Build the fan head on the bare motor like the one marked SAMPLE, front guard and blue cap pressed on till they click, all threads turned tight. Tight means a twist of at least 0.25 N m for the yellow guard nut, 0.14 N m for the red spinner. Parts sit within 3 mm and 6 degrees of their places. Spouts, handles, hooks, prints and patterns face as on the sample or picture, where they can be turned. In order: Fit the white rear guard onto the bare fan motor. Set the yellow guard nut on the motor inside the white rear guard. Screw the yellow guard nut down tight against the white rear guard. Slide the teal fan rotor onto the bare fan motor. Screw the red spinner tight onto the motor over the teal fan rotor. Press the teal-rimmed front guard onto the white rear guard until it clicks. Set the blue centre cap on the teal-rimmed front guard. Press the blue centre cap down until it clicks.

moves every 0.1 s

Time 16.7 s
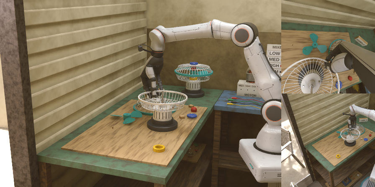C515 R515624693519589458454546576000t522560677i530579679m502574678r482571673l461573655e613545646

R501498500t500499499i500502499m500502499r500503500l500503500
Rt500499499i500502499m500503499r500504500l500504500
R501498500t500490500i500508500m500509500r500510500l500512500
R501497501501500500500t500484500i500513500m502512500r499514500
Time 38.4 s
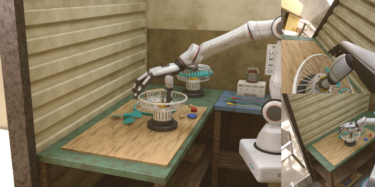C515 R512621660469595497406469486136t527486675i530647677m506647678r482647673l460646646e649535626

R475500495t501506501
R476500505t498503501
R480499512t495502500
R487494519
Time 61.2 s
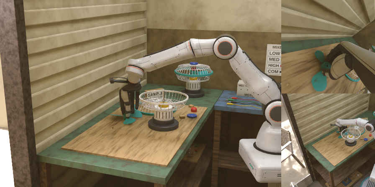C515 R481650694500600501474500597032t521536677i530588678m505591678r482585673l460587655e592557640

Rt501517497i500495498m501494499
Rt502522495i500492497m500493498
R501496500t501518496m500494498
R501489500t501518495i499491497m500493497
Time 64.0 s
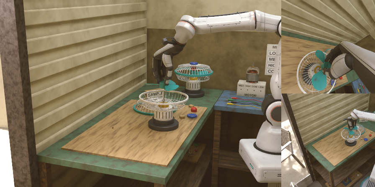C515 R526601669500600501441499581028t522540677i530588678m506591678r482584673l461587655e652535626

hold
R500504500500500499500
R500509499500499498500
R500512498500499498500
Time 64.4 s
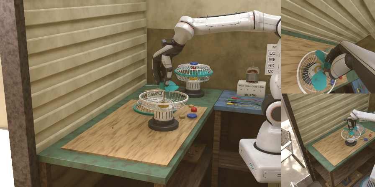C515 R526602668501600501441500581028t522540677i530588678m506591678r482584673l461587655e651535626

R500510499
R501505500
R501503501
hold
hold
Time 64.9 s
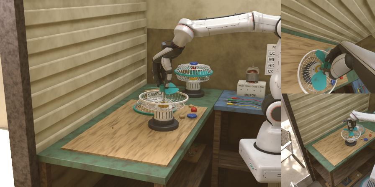C515 R526605668503600501440501580028t522540677i530588678m506591678r482584673l461587655e650535626

R501500501499500500500
R501497501498500500500
R501496501
R500497501
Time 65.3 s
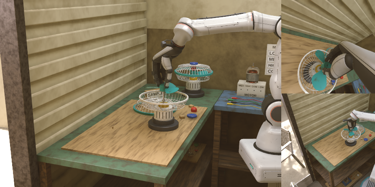C515 R526604668503600499440502580028t522540676i530588678m506591678r482584673l461587655e650535626

R500502500
R501506500
R501504500
hold
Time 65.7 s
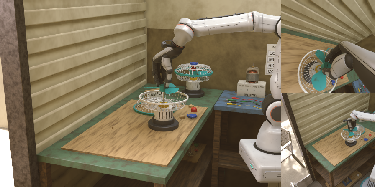C515 R526605668502600500440502580028t522540676i530588678m506591678r482584673l461587655e650535626

hold
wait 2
R501502501
R501501501
R501500500
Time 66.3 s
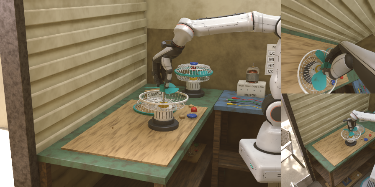C515 R526604668503600500440502580028t522540676i530588678m506591678r482584673l461587655e650535626

R501499499t500517496m500491497
hold
R500499499
R498498501
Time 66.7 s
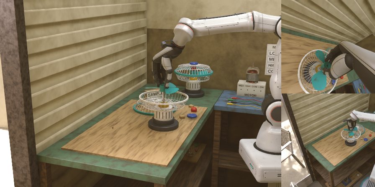C515 R526604668503600499440502580028t522540677i530588678m505590678r482584673l461587655e650535626

hold
R500500501
R501501500
R501502500
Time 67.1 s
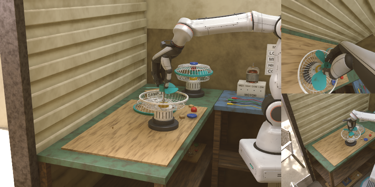C515 R525604668503600499440502580028t522540677i530588678m505590678r482584673l461587655e650535626

hold
R501502500
hold
R502500501
R502500502
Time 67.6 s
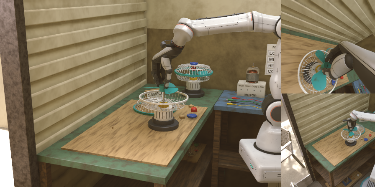C515 R526604668503600500440502580028t522540677i530588678m505590678r482584673l461587655e650535626

hold
R502498500
hold
R501499500
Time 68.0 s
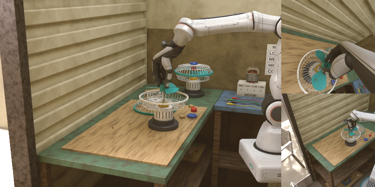C515 R526604669503600499440502580028t522540677i530588678m505590678r482584673l461587655e650535626

R500502500
R500502500
R501502500
hold
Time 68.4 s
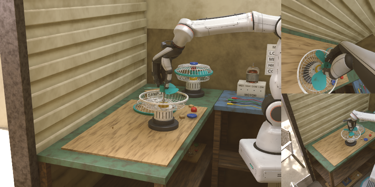C515 R526605669503600500440502580028t522540677i530588678m505590678r482584673l461587655e650535626

R501501499
hold
R501501500500500501500t499517495m501491496
R501502500
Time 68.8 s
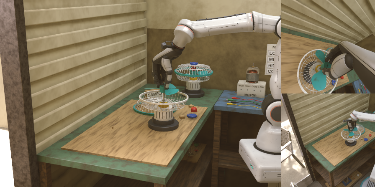C515 R526606669502600500440501580028t522540677i530588678m505590678r482584673l461587655e651535626

R501502500501500501500
R501502500
R501501500500500501500
R500501500
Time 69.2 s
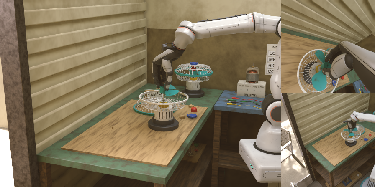C515 R526607669501600500440500580028t522540676i530588678m505590678r482584673l461587655e651535626

R500502500500500501500
R501502500
R501502500
hold
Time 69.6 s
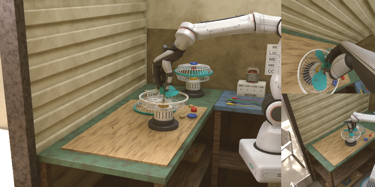C515 R526608668500600500440500580028t521540676i530588678m505590678r482584673l461587655e652535626

R501502500
R501502500
R501502500500500501500
R500501500
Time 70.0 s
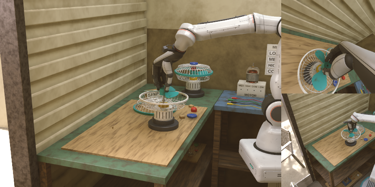C515 R526609668499600500440499580028t521540676i530588678m505591678r482584673l461587655e652535626

R501501500
R501502500
R501502501
R500502500
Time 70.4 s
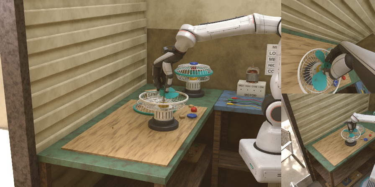C515 R526610669499600500440499580028t521540676i530588678m505590678r482584673l461587655e652535626

R500502500500500501500
R501502500
R501501500
R500501500
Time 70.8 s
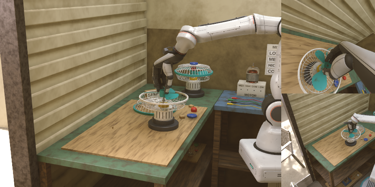C515 R526611669498600500440499580028t521540676i530588678m505590678r482584673l461587655e652535626

R500501500
R501502501
R501502501
R500502500
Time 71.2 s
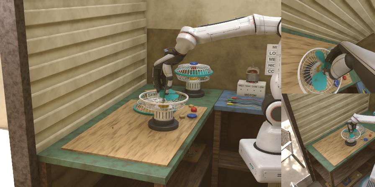C515 R526612669498600500440499580028t521540676i530588678m505590678r482584673l461587655e652535626

hold
R501501500499499501500
R501502500
R500502500
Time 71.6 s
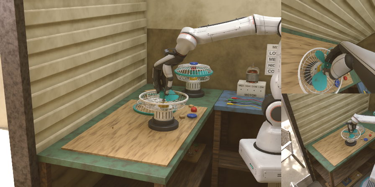C515 R526613669498600499440499580028t521540676i530588678m505590678r482584673l461587655e653535626

R500502500
hold
R501501500
R500502500
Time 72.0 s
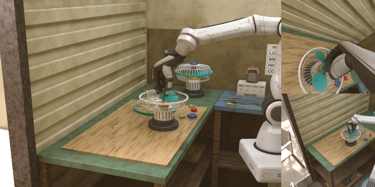C515 R526614669498600499440499580028t521540676i530588678m505590678r482584673l461587655e652535626

R500502500
R500502500t501518496i500492498
R501501501500500500500
R501502501
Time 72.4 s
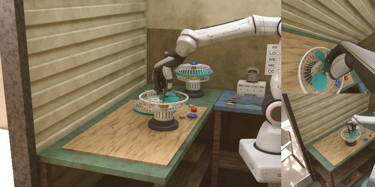C515 R526615669498600499440499580028t521540677i530588678m505590678r482584673l461587655e652535626

R500502500
R500502500
hold
R501502500
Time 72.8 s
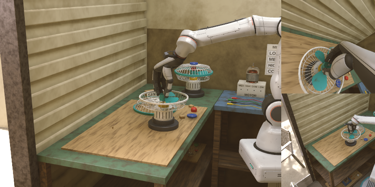C515 R526616669498600499440499580028t521540677i530587678m505590678r482584673l461587655e652535626

R500503500
R500503500499500499500
hold
hold
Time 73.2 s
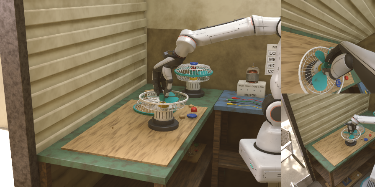C515 R526616669499600499440500580028t521540677i530587678m505590678r482584673l461587655e651535626

R501502500
R501502500499500499500
hold
R500499500500500500500
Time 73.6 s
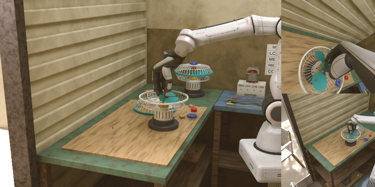C515 R526616669499600498440501580028t521540677i530587678m505590678r482584673l461587655e651535626

hold
R501500500
hold
hold
Rt501513497i499495498m501493497
